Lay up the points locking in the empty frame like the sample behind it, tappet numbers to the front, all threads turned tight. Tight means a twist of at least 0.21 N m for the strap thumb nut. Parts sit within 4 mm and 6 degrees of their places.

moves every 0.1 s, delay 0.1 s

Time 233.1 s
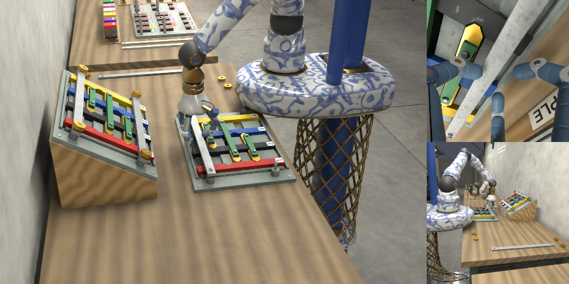C530 R483687574499600501402499482042t500471632i525515632m475515632e542571595

R498500500
R498500500
R498501500
R498501500
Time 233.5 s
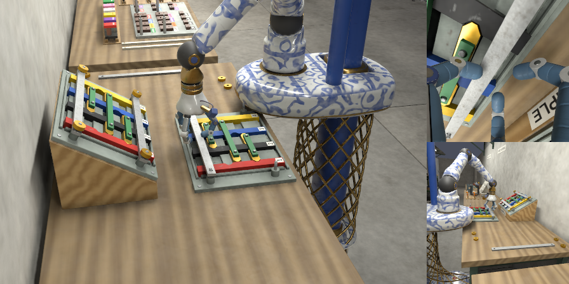C530 R482687574499600501402499482042t500471632i525515632m475515632e541571595

hold
hold
R500499500
hold
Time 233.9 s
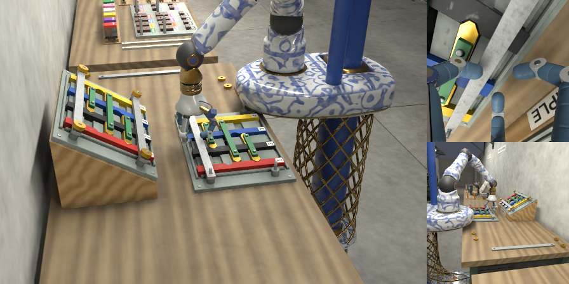C530 R482687574499600501402499482042t500471633i525515632m475515632e541572595

hold
R500498500t500497500i503501500m498501500e504501498
R500495500t500496501i504502501m496502501
R500491500
R500488500i502501501m498501501
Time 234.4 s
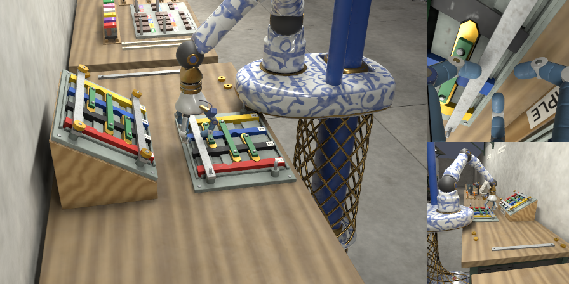C530 R482685574499600501402499482047t500468633i527516633m473516633e542571595

R500490500
R500494500
hold
hold
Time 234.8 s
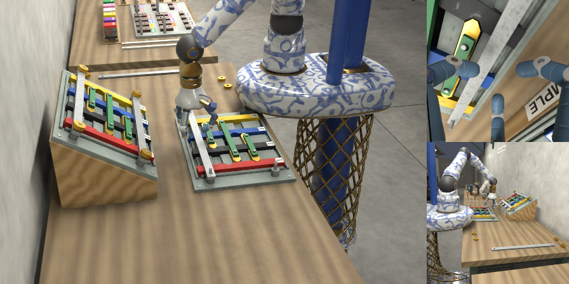C530 R482682573499600501402499482050t500467634i528516634m471517633e543569596

hold
B499496500
B497486500
B494475500
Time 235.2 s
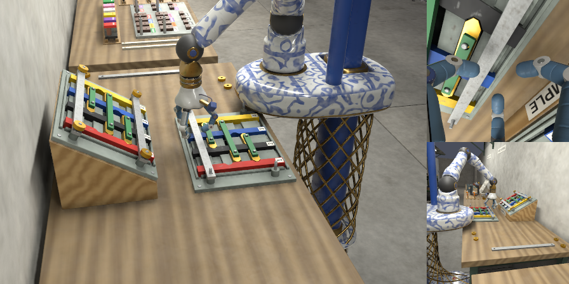C530 R482682575499600501402499482050t500467634i528516634m471517634e543570598

B493469500
R500499501 B493472500
B496482500
hold
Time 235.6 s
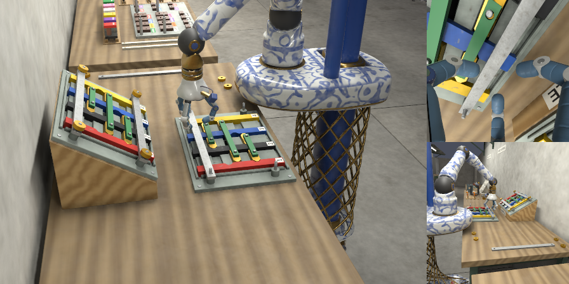C530 R482682588499600501402499482050t500467634i528516634m471517634e543570610

hold
hold
hold
hold
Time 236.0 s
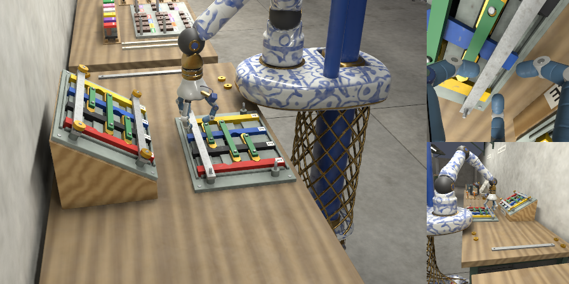C530 R482682587499600501402499482050t500467634i528516634m471517634e543570610

hold
R499500504500501500500
R496499511500504500500
R490498526500509500500
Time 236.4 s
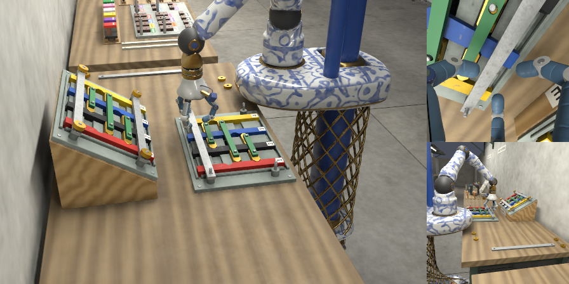C530 R481682590499600501401499485050t500467634i528516634m471517634e543569611

R485497541500514500500
R480496551500518500500
R478496556500520500500e483493513
R478496559500521500500e482495512
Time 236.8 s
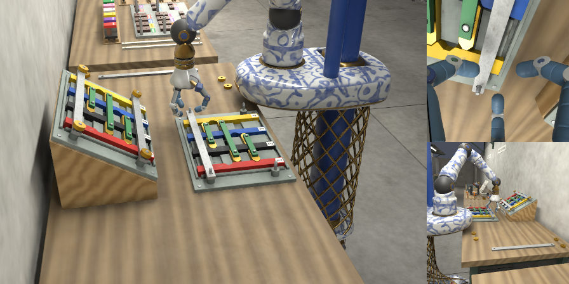C530 R474680610499600501400499510050t500467634i528516634m471517634e536565616

R478496560500521500500e479496513
R478496560500521500500e477498514
R477496559500521500500e475501514
R477497559501521500500
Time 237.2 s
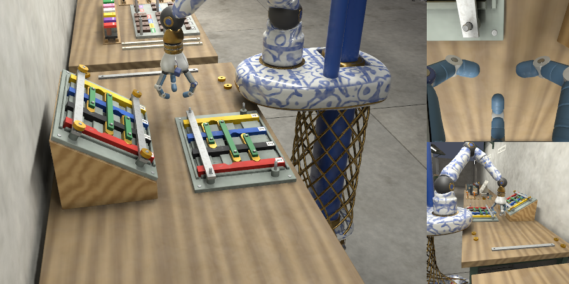C530 R466679633499600500407500537050t500467634i528516634m471517634e529564621

R478498560501521500500
R478499560500521500500
R478501559500521500500e467511516
R477503559501520500500e466515516
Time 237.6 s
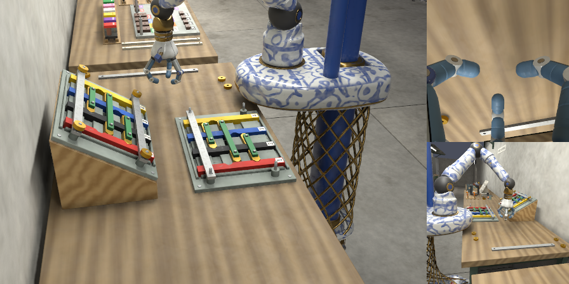C530 R457678659500600500424500564050t500467634i528516634m471517634e516566628

R477503559501520500500e465517520
R478503560500521500500e465518524
R478503560500521501500e466519528
R478503560500521501500e468521531
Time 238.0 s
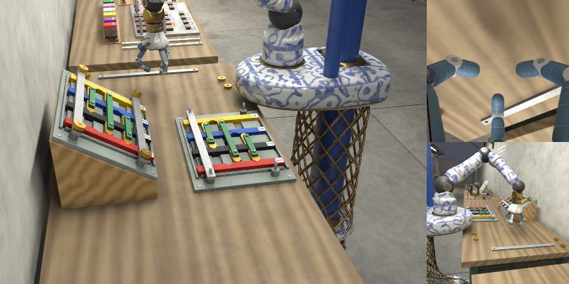C530 R446680689500600500450500587050t500467634i528516634m471517634e497575641

R478503559500521500500
R480503554500519500500
R483503547501516501500
R489501531501511501500
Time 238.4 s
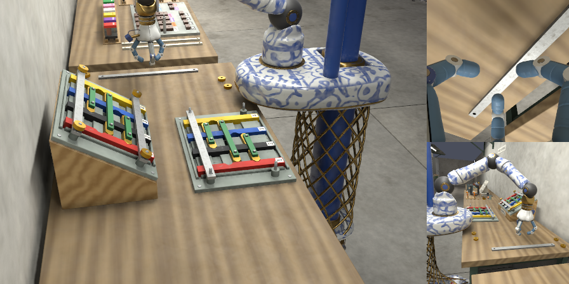C530 R438681712501600500477501597050t500467634i528516634m471517634e485585656

R494500516500505501500
R497500505500502501500
R499500501
hold
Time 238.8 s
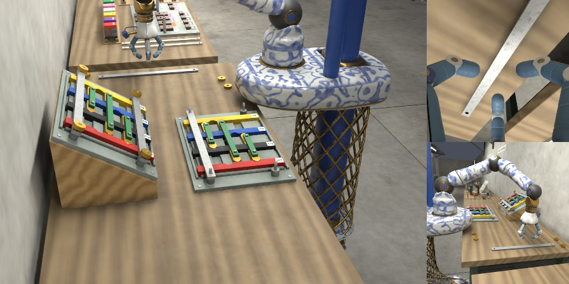C530 R436681716500600499482501598050t500467634i528516634m471517634e484586659

hold
R500506503
R499512506
R498515508501499500500
R499515507e494512503
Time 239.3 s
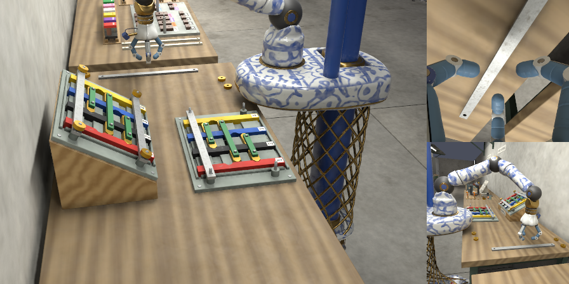C530 R436685718500600500482500598050t500467634i528516634m471517634e482589661

R499514506e494512503
R499515505
R499515504
R500514502
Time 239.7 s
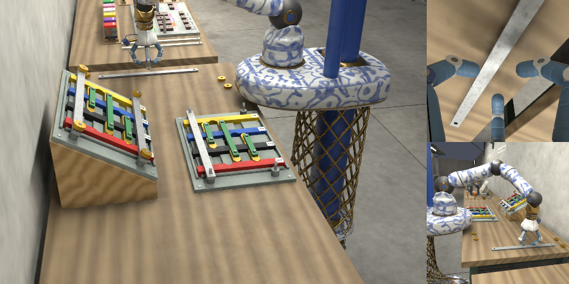C530 R435691721500600500481500598050t500467634i528516634m471517634e480594662

R500513501
R500512500
R500510500
R500507500
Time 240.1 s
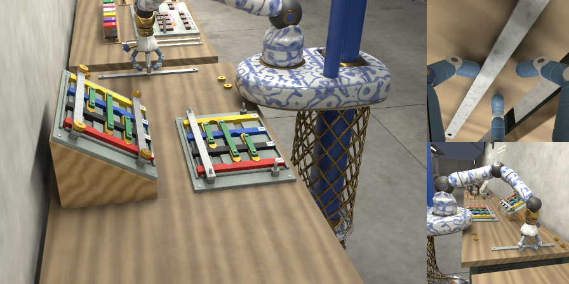C530 R435697721500600501481499598050t500467634i528516634m471517634e479596663

R500504500
hold
hold
Rt500505499i495498500m505498500
R500503499
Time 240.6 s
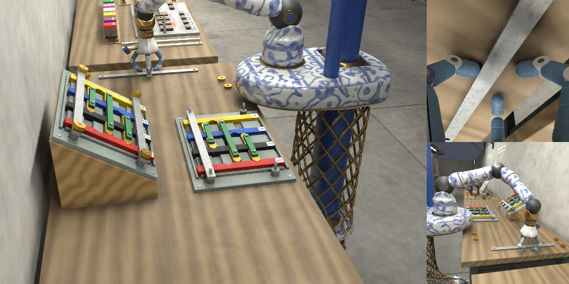C530 R435698721500600501481499598048t500468634i528516633m472516633e478597663

Rt500500499
R501504500t500498500i495497500m504497500
Rm504497500
R500504499i496498501
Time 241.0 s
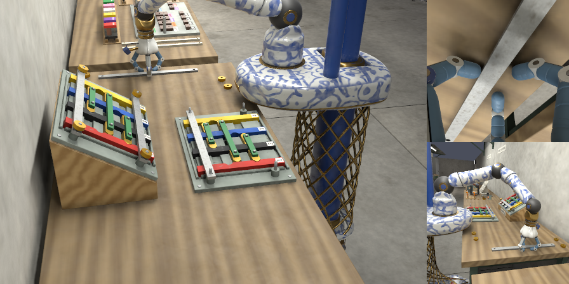C530 R435698721500600501481499598039t500468632i522513632m478513632e478597663

R500504499i496498501m504498501
Ri496498501
Ri496498501m503498501
R500505499i496498501m503498501
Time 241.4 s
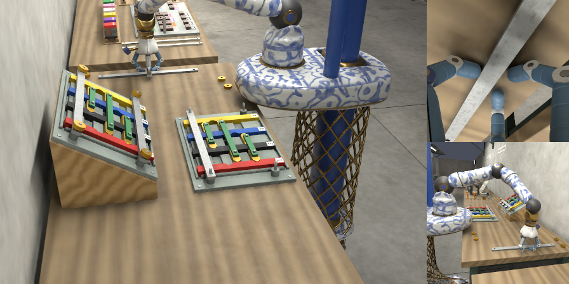C530 R435698721500600501481499598033t500468632i517510632m481511632e478597664

Ri496498501m503498501
Ri497498501m503498501
Ri497498501m503498501
Ri497498501m503498501
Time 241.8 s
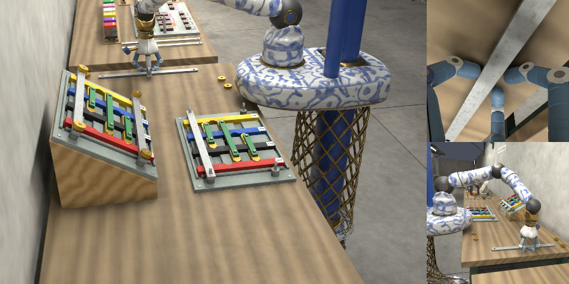C530 R435698721500600501481499598027t500468632i514508632m485509632e478597664

Ri497498501m503498501
Ri497498501m503498501
Ri497498501m503498501
Ri497498501m503498501
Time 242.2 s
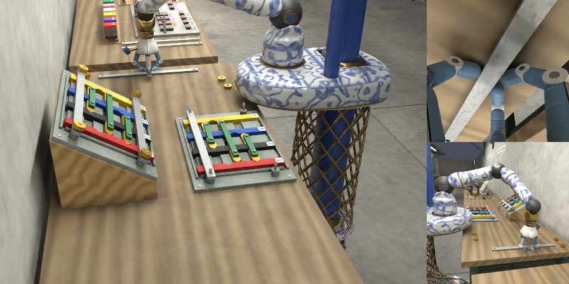C530 R435698721500600501481499598021t500469632i509506632m489506632e478597664

Ri499499501m503498501
Ri502501501m503498501
Rt500499502i502501501m504498501
hold
Rm503498501
Rm503498501
